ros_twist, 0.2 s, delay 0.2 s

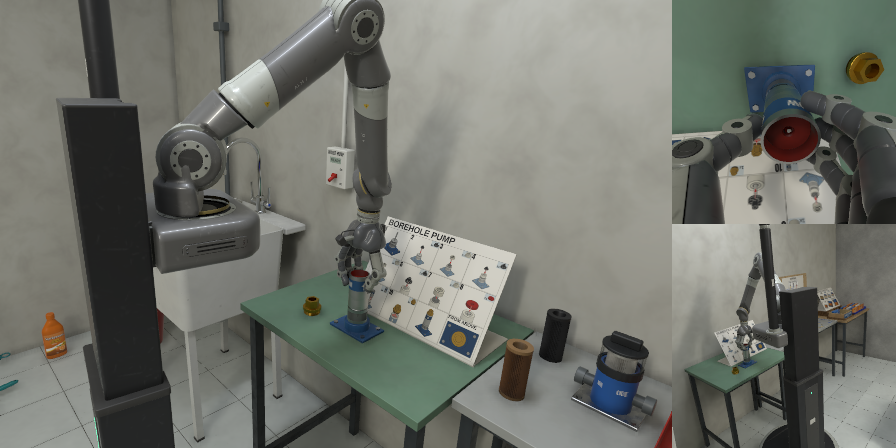R 501 40 153, -1 8 -100, -10 99 8, 50, tips 0 -33 175, 30 25 177, 0 40 178, -30 26 177. Base. Camera -174 -838 659, 53 79 -30, 84 -55 4

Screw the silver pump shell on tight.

twist: {linear: {x: -0.008, y: 0.006, z: -0.001}, angular: {x: 0.00, y: 0.02, z: -2.14}}
gripper: {position: 0.035}
thumb: {thumb_x: 0.000, thumb_y: 0.000, thumb_z: 0.000}
index: {index_x: 0.000, index_y: 0.000, index_z: 0.000}
middle: {middle_x: 0.000, middle_y: 0.000, middle_z: 0.000}
ring: {ring_x: 0.000, ring_y: 0.000, ring_z: 0.000}
cmd_vel: {linear: {x: 0.000, y: 0.000}, angular: {z: 0.00}}
